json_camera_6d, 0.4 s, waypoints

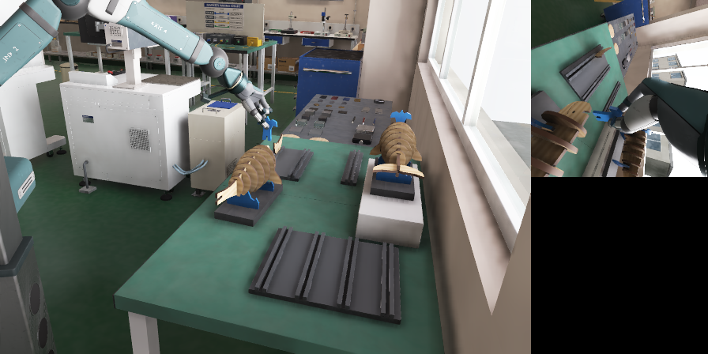R 4 -153 1198, 51 85 13, 39 -36 85, 0, tips 15 35 125, 17 52 126, 7 43 67. Base. Camera 541, 3 -92 -40
{"arm": {"position": [0.004, -0.153, 1.198], "rotation": [-0.770, 0.381, 0.512, 0.386, -0.361, 0.849], "gripper": 0.000, "thumb": [0.015, 0.035, 0.125], "index": [0.017, 0.052, 0.126], "middle": [0.007, 0.043, 0.067]}, "base": [0.000, 0.000, 0.000]}

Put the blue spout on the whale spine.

{"arm": {"position": [0.003, -0.143, 1.204], "rotation": [-0.772, 0.383, 0.507, 0.381, -0.361, 0.851], "gripper": 0.000, "thumb": [0.016, 0.043, 0.123], "index": [0.017, 0.051, 0.125], "middle": [0.007, 0.043, 0.067]}, "base": [0.000, 0.000, 0.000]}
